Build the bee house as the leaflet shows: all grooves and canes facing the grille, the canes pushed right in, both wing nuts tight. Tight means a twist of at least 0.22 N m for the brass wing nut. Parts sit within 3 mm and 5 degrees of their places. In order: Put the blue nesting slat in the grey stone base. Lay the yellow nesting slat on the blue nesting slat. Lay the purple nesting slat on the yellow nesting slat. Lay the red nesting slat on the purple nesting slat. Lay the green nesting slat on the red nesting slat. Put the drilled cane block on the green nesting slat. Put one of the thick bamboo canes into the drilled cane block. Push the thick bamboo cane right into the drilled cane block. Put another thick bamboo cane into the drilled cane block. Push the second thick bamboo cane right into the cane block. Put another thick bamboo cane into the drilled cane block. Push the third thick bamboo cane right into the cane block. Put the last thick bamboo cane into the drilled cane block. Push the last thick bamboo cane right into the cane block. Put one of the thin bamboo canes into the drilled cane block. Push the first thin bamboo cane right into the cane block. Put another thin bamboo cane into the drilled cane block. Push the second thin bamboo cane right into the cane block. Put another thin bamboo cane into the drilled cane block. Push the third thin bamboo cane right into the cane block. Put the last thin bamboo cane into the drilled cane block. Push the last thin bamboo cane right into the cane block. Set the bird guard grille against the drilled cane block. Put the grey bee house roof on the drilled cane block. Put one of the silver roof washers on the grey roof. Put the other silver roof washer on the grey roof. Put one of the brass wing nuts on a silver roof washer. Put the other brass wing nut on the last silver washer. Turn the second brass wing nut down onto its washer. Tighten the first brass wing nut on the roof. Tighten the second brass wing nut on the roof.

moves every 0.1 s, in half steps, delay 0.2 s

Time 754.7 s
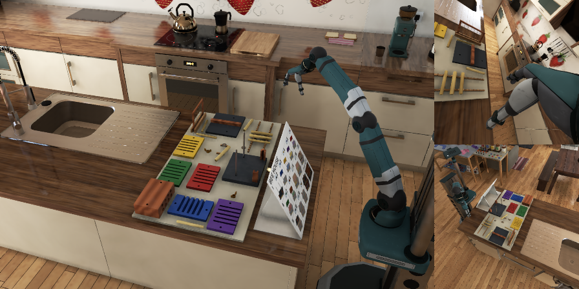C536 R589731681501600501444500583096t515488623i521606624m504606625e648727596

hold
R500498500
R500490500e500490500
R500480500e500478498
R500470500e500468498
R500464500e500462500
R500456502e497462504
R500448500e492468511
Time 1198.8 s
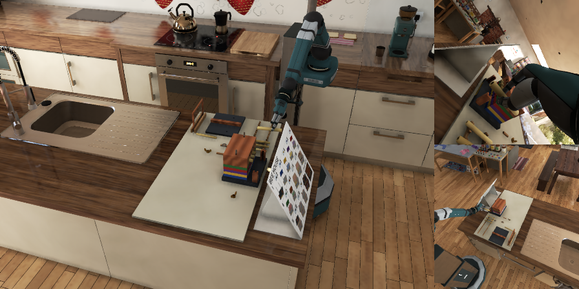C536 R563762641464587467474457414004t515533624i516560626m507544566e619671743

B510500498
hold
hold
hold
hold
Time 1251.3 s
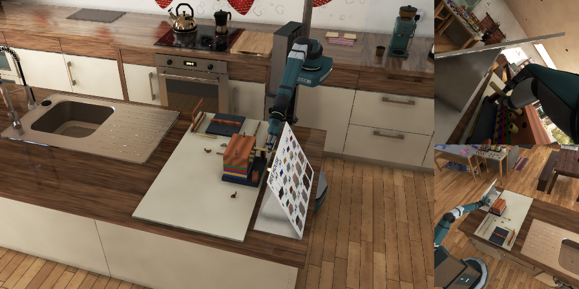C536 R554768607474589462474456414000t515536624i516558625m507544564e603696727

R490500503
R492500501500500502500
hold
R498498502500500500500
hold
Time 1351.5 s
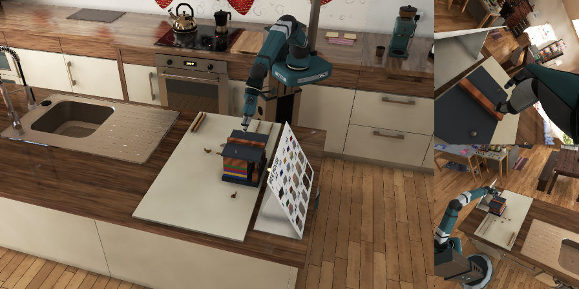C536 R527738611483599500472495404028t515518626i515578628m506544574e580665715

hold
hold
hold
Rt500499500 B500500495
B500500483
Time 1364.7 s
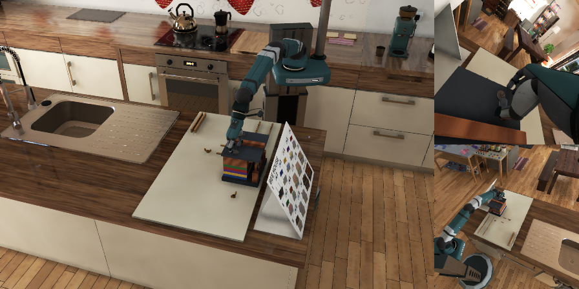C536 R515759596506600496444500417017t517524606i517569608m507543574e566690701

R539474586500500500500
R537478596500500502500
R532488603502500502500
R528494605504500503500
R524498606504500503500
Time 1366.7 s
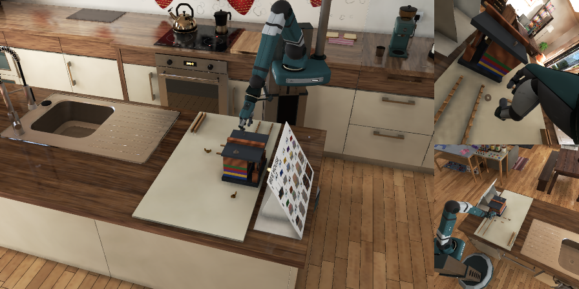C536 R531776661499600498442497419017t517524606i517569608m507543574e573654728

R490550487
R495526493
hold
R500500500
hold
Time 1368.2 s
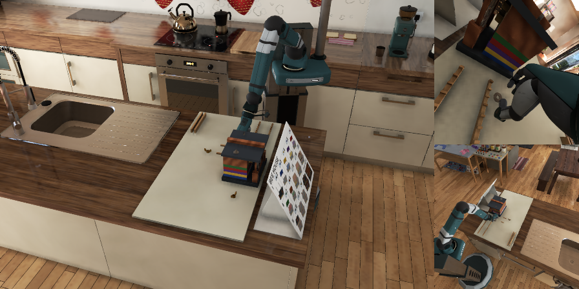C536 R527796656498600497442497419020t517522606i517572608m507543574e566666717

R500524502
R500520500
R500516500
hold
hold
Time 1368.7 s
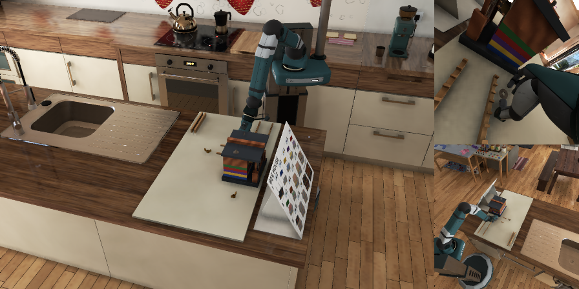C536 R527802656498600497442497419020t517522606i517572608m507543574e564670715

hold
hold
R500502500
hold
hold
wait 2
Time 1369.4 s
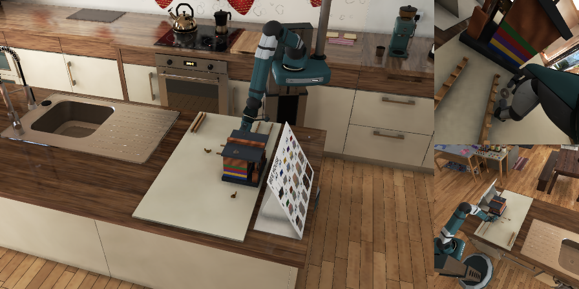C536 R527802656498600497442497419020t517522606i517572608m507543574e564671714

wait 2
Rt500505500i500495500
hold
Ri500495500
Ri500495500
Rt500501500i500495500
Rt501502500i501495500
Rt501503500i501495500
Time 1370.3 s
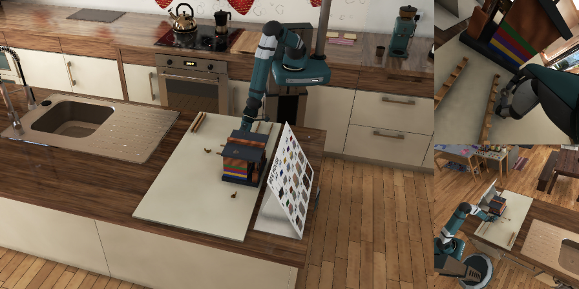C536 R527802656498600497442497419012t517528606i517565608m507543574e564671714

Rt500504500i500495500
Rt500500499i500499499
Rt500502498i501497497m500500498
R500502500t500503498i501496497m500500497
Rt500504499m500500497
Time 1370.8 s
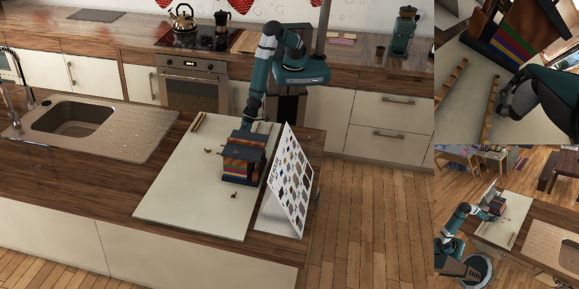C536 R527802656498600497442497419009t518528607i518561608m507543574e564671714

Rm500500497
R500502500m500500497
Rm500500497
R500494500
R500484500m500500497
R500462500
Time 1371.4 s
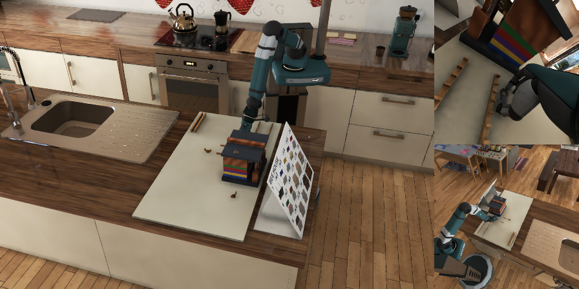C536 R527802657498600497442497419008t518530607i518562608m507543569e564671714

R500436500
R500416500m500501498
R500404500
R500398500
R500394500
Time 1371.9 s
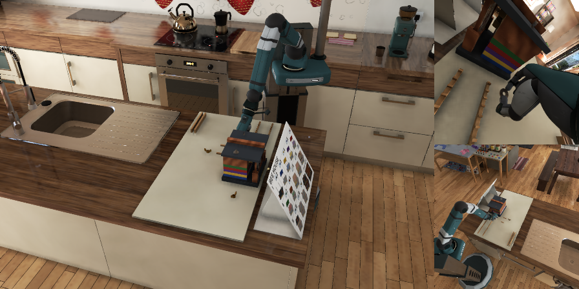C536 R527790656498600497442496419008t518530607i518562608m507544566e568662720

R500396498502498500500
R501400494
R499416478500498500500
R498438457500496500500
R495464433500494500500
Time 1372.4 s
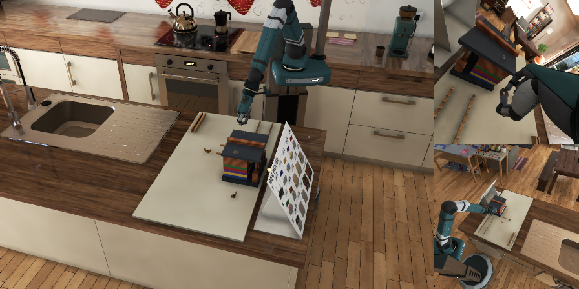C536 R528762656498600497443497418009t518530607i518562608m507544565e578648734

R494486410500492500500
R494500406500492500500
R497508421500494500500
R500512443500496500500
R500518468
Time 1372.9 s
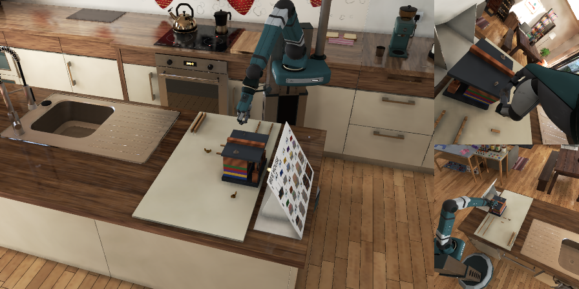C536 R526753638498600498448497415009t518530607i518562608m507544565e577652728

R500522486
R501522496498500502500
R502518500
R502510500
hold
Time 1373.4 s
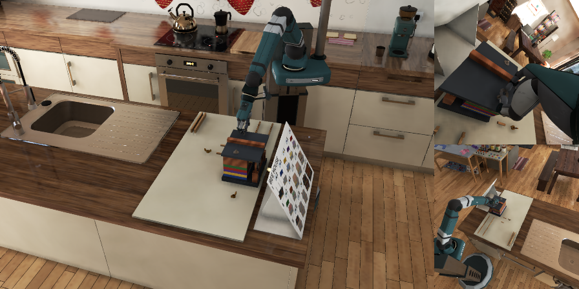C536 R526758629499600497450497414009t518530607i518562608m507544565e575657721

R500500500
hold
R498500500502500500500
R494502499504500499500
hold
hold
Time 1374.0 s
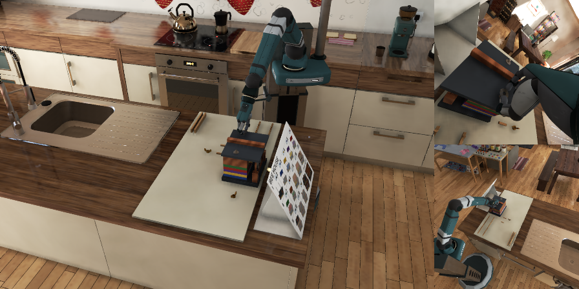C536 R526759629498600497450497414009t518530607i518562608m507544565e575658721

hold
R500502500504498501500
R498504500506498499500
R498510500504498499500
R500514500
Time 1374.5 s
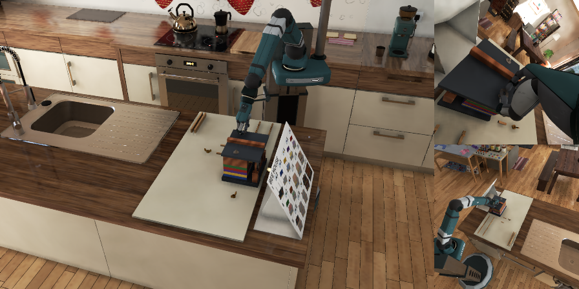C536 R525760629499600500450499413009t518530607i518562608m507544565e574659720

R500514500
R500514500
hold
hold
hold
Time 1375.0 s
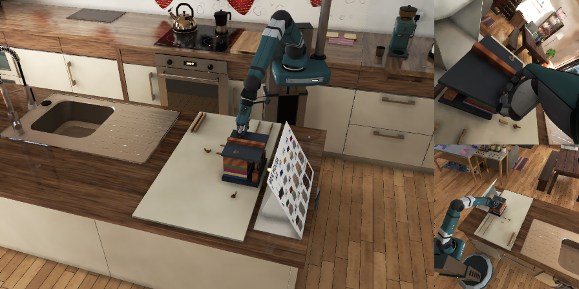C536 R525762629499600502451501413009t518530607i518562608m507544565e573661719

Rt499502499i500498500
Rt500499500i500499500
Rt500497501i500502500
Rt500495501i500505499
Rt500497500m500500502
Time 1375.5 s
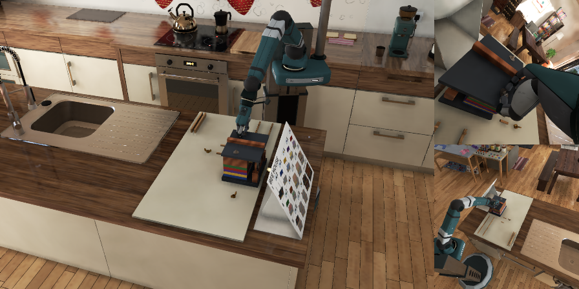C536 R525763629499600502451501413009t518529607i518562608m507544565e573661719

Rt500499499m500499505
Ri499502500m500499507
Rm500500506
R500494500m500500504
R500484500m500500503
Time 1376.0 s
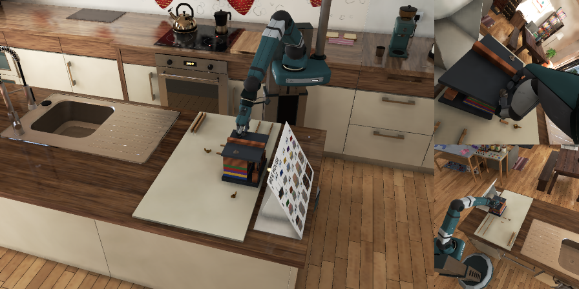C536 R525763629499600502451501413015t518526607i517567607m507543571e573661719

R498474502
R494472503500502500500
R485476506
R472486512500506500500
R453494522498510500500
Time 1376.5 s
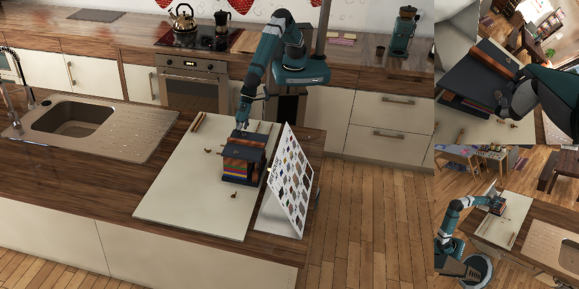C536 R524758630499600502450501413015t518526607i517568608m507543574e574659720

R431498531498514502500
R416500537498516502500
R406502542498518502500
R405514544498518502500
R412532543496516501500
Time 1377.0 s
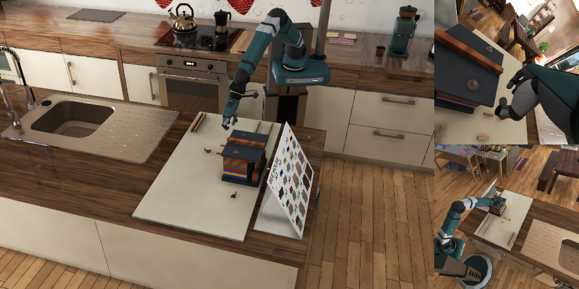C536 R508757637499600500441500419015t518526607i517568608m507543574e569659723

R424556536498514502500
R440578526498510502500
R457594520498508502500
R470598516498506502500
R476596515
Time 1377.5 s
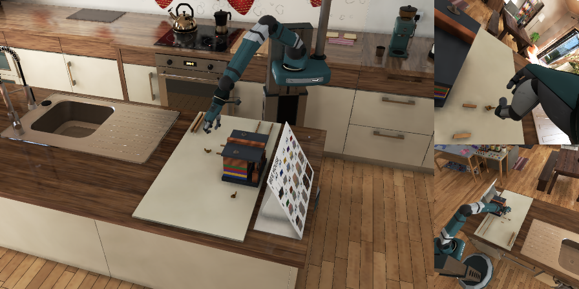C536 R489768645498600499431498427015t518526607i517568608m507543574e558667723

R478588511500504502500
R483570508
R489546507
R496524503
R500510502
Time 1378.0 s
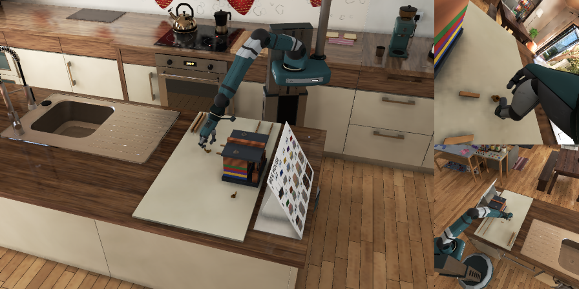C536 R483792648498600498428497430015t518526607i517568608m507543574e550682718

hold
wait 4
R500500498
hold
hold
hold
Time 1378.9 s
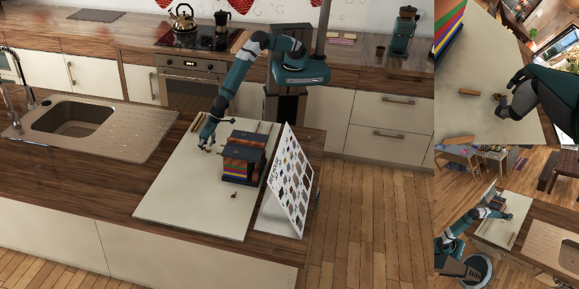C536 R482795649497600498428496430015t518526607i517568608m507543574e549684718

R500508500498502500500
R500518500
R500526500
R502526500
R502520500
R500514500
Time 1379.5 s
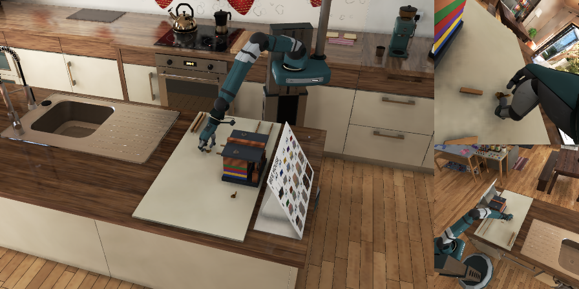C536 R482798648497600497428496431015t518526607i517568608m507543574e548687717

R500510500
hold
hold
Rt500505499i501495500
hold
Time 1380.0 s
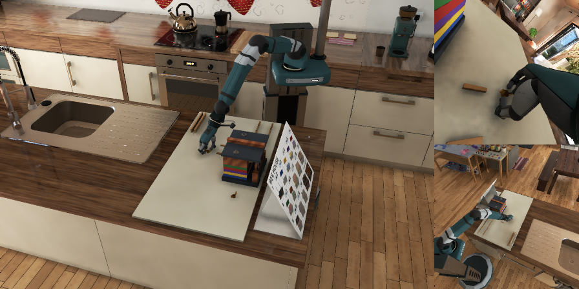C536 R482802648497600497428496431015t518526607i517568608m507543574e547689716

Ri501495500
Rt500502500i500495500
Ri500495500
Rt500502500i500495500
Rt500503500i500499500
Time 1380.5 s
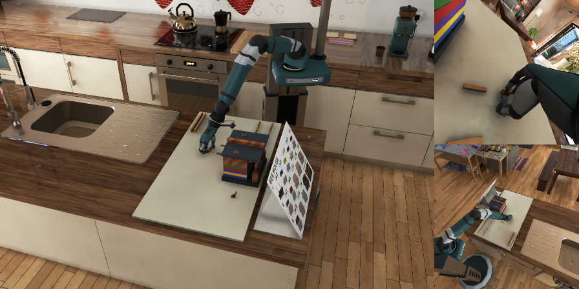C536 R482802648497600497428496431007t518531606i518562608m507543574e547689717

Rt500504500i500501500
Rt500500499i500498499
Rt500502498i501495497m500500498
Rt500504498i501493497m500500497
Rm500500497
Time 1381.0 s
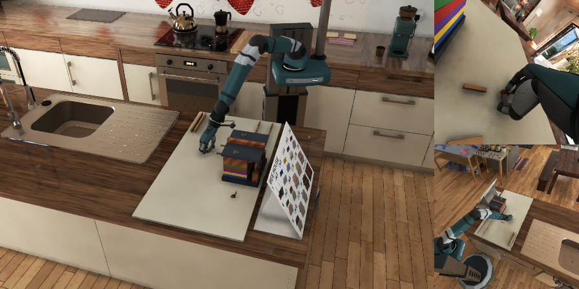C536 R482802648497600497428496431004t518533607i518560608m507543574e547689717

Ri501494498m500500497
Rm500500497
Rm500500497
R500500500m500500497
R500490500
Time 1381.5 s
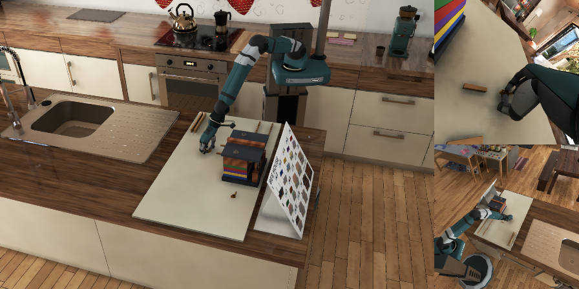C536 R482802648497600497428496431003t518533606i518559608m507544570e547689716

R502476498m500500497
R513454494500498500500
R526438489500496500500
R539422483500494500500m500501498
R547410478500492500500
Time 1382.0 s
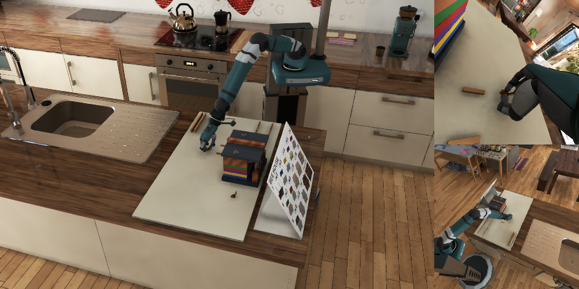C536 R483797648497600497428496430003t518533606i518558608m507544565e549685717

R552406477500490500500
R556408477500490500500
R560412474500490498500
R567418471500490498500
R578432464500486498500
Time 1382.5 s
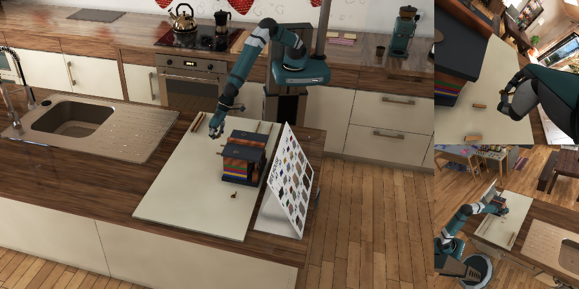C536 R495774643497600496434495425004t518533606i518558608m507545563e559668721

R586450459500484500500
R588472459500484500500
R582490463502484498500
R564498472502488498500
R543500480500492500500
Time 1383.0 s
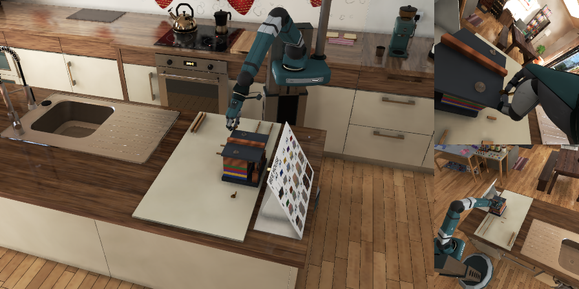C536 R514758635497600496443495418004t518533606i518558608m507545563e571658723

R522500489
hold
hold
hold
hold
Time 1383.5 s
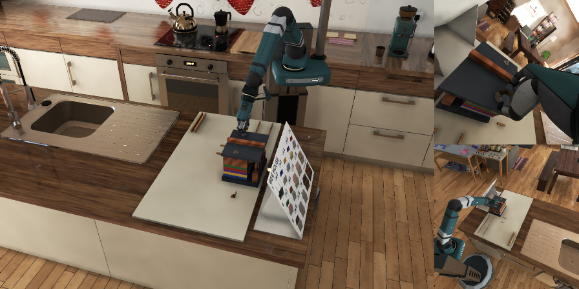C536 R525757629498600496449496414004t518533606i518558608m507545563e575657721

R500502500498502500500
R500504498496502499500
R500506498494502499500
R500506498494502499500
hold
hold
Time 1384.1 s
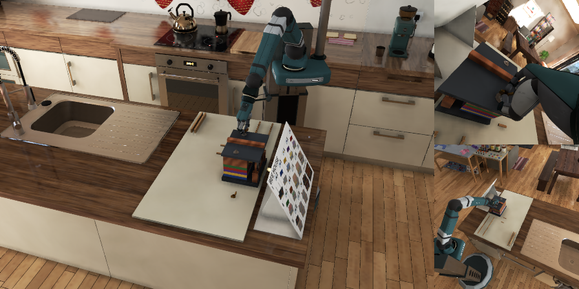C536 R526759629498600493448493415004t518533606i518558608m507545563e575657721

R500498500500500500500
hold
R500500500
hold
R498500502498502500500
hold
R500500500498502498500
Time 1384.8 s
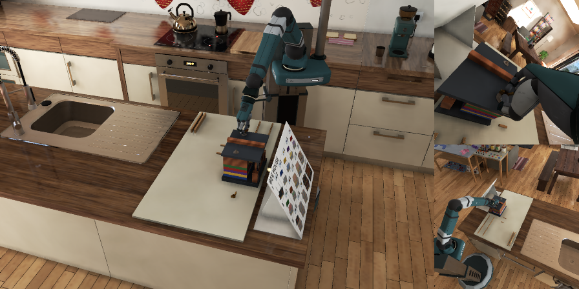C536 R526759629498600492447492415004t518533606i518558608m507545563e575658721

R500500500
hold
hold
R500504500
R500510500
R500512500498502500500
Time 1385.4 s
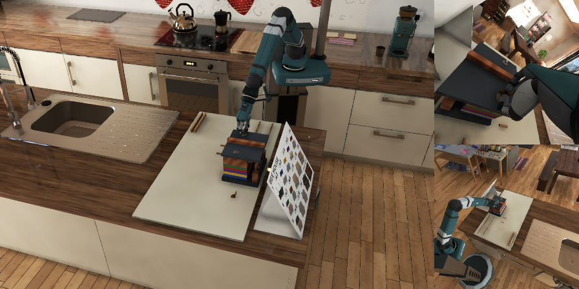C536 R525759629499600491446492416004t518533606i518558608m507545563e575657721

R500512500
R500514500500500500500
R498510498
Rt501505497
hold
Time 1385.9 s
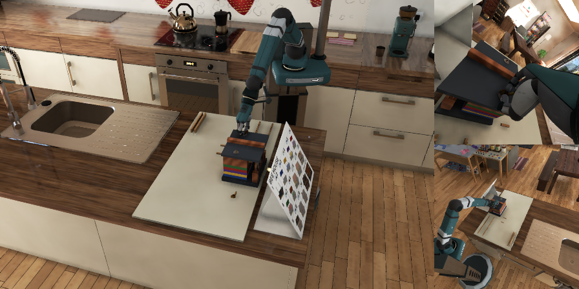C536 R526761629499600491445492417004t517533607i518558608m507545563e574658721

hold
R498502498
hold
hold
hold
R500500498
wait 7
Rt501504498i501495498
Rt500502499i500498499
Rt500499500i500501500
Rt500497500i500503500
Rt500495501i499505500
Rt500492500i499509499m500499504
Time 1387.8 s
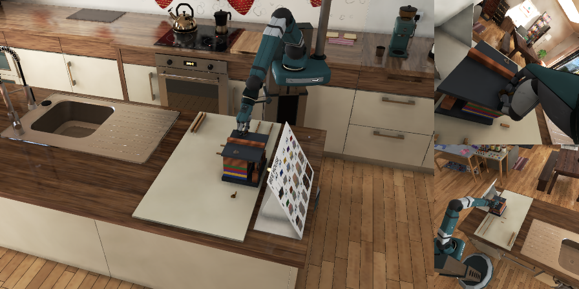C536 R526761629499600491445491417004t517533607i518558608m507545563e575658721

R500500502i499507499m500498507
Rt500499500i500504500m500499507
R500498500t500501500m499500506
R500490498m499501504
R498480500
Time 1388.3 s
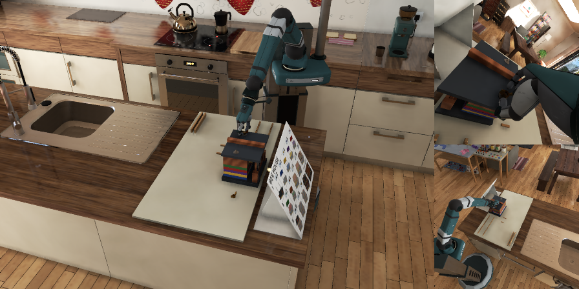C536 R526761629499600491445491417016t517524607i517568607m507543568e575658721

R496472503t500501500m500500502
R491468509502502500500
R477470523502504500500
R463474537502506502500
R446474553502508502500
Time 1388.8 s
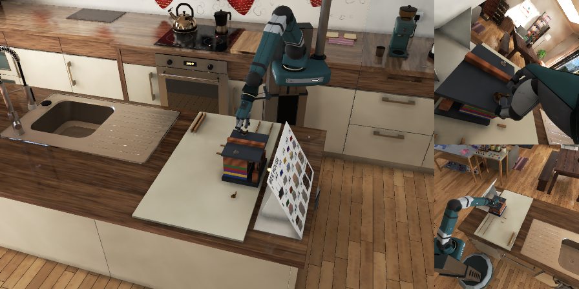C536 R525756630499600491445492417015t518526607i518568608m506543574e575656723

R435470566504510503500
R428468571504512503500
R428466573504512503500
R428466573506512503500
R426466573505512505500
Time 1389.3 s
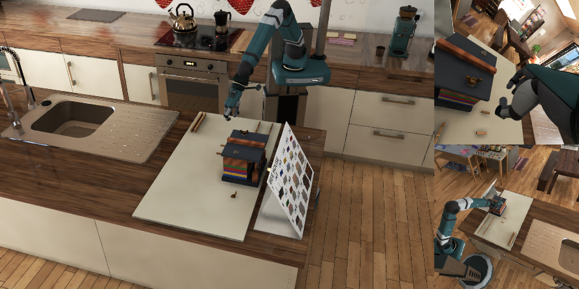C536 R510748644496600493438492422015t518526607i518568608m506543574e573651731

R423466574503512504500
R425466575506512503500
R425466575506512503500
R426466573504512503500
R425466575504512503500
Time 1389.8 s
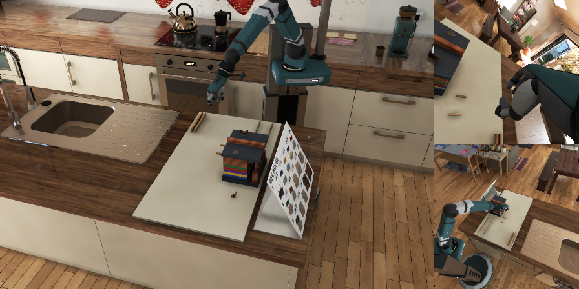C536 R491739663492600498430493429015t518526607i518568608m506543574e570648740

R425466575506512503500
R425466575506512503500
R425466575506512503500
R425468575506512503500
R425468575506512503500
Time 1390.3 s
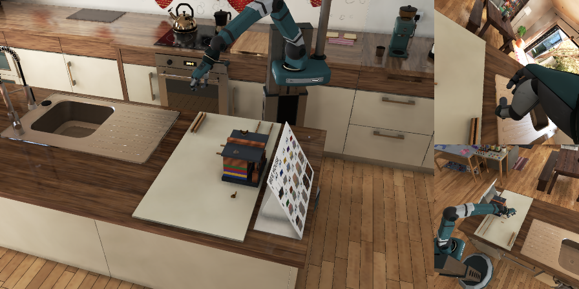C536 R472730682490599503423494437015t518526607i518568608m506543574e566647747

R430468569504510503500
R439472562504508501500
R455480546504506501500
R472488530
R486494516502502502500
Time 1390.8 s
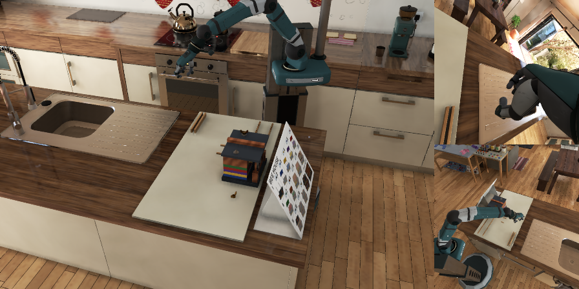C536 R453721700490599508417496445015t518526607i518568608m506543574e559650751

R495496507
hold
R500500502500500500500
R500500500
hold
